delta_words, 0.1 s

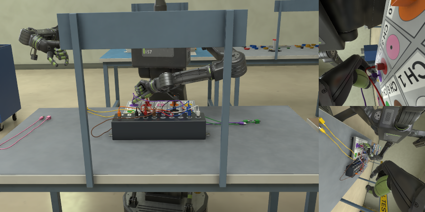R -439 259 1433, 40 51 -76, 89 -1 46, 13, tips 15 27 124, 15 66 125, 6 43 74, -10 40 66, -22 39 59. L -124 454 1503, -79 61 4, 5 14 -99, 3, tips 12 -34 125, 16 -58 126, 7 -45 63, -10 -43 56, -22 -42 51. Base. Camera 530, -1 31 95, 100 2 0

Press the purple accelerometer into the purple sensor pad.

R right 0 close 1t500500500i500500500m500500500r500500500l500500500 L down 4 close 3t504486496i502515495m500500500r500500500l501501501 B500500500
